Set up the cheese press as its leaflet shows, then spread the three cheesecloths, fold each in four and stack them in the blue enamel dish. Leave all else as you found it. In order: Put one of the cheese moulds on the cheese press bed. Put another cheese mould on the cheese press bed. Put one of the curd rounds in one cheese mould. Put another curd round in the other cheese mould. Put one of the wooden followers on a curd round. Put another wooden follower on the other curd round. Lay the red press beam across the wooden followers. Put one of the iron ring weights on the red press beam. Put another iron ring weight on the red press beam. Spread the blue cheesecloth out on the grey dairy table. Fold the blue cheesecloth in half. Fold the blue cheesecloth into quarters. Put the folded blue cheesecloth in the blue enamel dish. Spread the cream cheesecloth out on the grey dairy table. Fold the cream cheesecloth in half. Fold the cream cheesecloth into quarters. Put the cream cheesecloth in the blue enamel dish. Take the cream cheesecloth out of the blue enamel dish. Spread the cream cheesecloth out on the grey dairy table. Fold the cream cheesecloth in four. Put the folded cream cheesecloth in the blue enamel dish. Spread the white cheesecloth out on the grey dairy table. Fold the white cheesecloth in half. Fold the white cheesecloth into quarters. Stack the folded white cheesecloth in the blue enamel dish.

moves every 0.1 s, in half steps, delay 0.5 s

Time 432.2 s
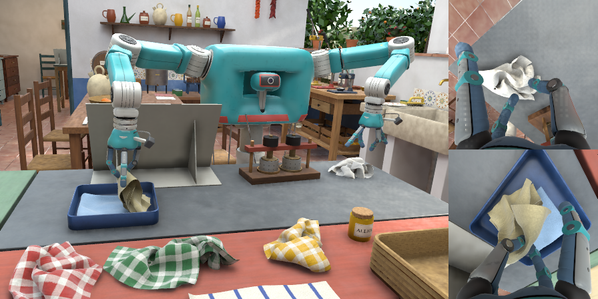C515 R436585494495600499403495477000t500499623i575500622m500512623r425500622e421508561 L634582587498600503542503409026t500520623i592500612m500480623r404500609e675497637

R514474503502500490500
R521462505504500484500
R527452507505500481500
R533450510505500479500
R533452510505500481500
R537458509505500479500
R541466510506500477500e502488500
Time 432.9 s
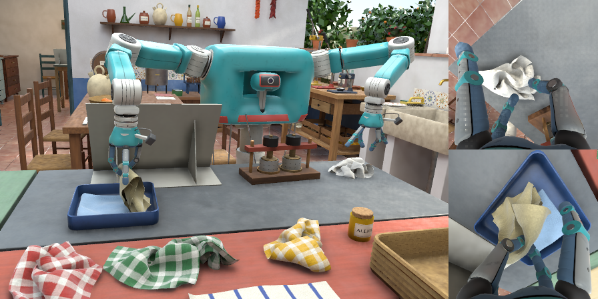C515 R438582495500600501403500477000t500499623i575500622m500512623r425500622e420507562 L634582587498600503542503409026t500520623i592500612m500480623r404500609e675497637

R538476511507500473500e500494502
R534482511505500470500
R533490510508502469500
R536494511508502467500
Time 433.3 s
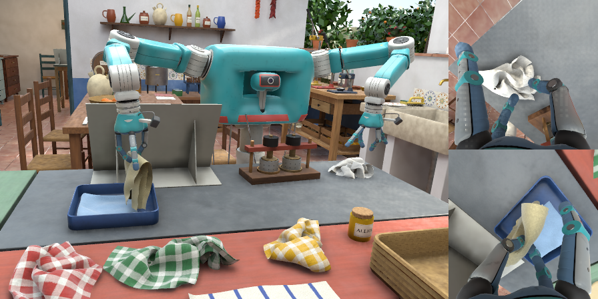C515 R445572497514599504404515477000t500499623i575500622m500512623r425500622e419504563 L634582587498600503542503409026t500520623i592500612m500480623r404500609e675497637

R540496512508500467500
R540498512508500469500
R542498512508500469500
R542498512508500467500
